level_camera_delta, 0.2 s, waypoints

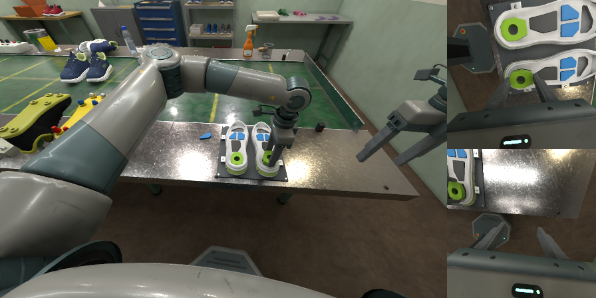R 440 337 250, 0 100 0, 99 0 -14, 88. L 181 461 356, 0 100 0, 8 0 100, 63. Base. Head 8 49. Camera 543, 0 76 65, 100 0 0

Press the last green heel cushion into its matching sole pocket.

R500500500500500500500 L500509500500500500489 B500500500 E500500
